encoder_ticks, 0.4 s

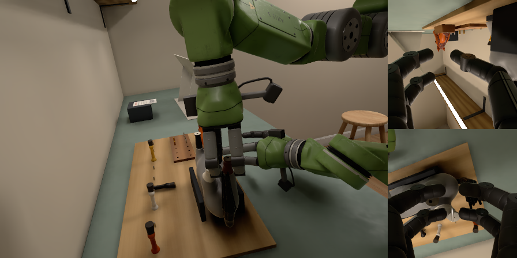R joints -15 28 55 26 123 148 73, 595 -47 141, -6 4 -100, 45 89 1, 14, tips 18 -15 130, 18 15 131, -18 16 130, -18 -15 130. L joints -29 8 -6 97 78 -55 -144, 489 -213 80, 32 -92 -21, 95 32 6, 21, tips 18 4 145, 18 -33 147, -18 -33 146, -18 109 122. Torso joints 689. Base. Camera 733 260 359, -24 -89 -38, -94 31 -12
1879,2367,2679,2346,3451,3728,2876,14,18,-15,130,18,15,131,-18,16,130,-18,-15,130,1721,2145,1975,3150,2935,1426,410,21,18,4,145,18,-33,147,-18,-33,146,-18,109,122,689,0,0,2048

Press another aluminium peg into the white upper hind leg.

1880,2372,2674,2345,3452,3727,2877,3,19,-9,130,18,8,131,-18,9,131,-18,-9,130,1725,2151,1967,3128,2961,1417,434,22,18,5,145,18,-33,147,-18,-33,147,-18,107,124,688,0,0,2048
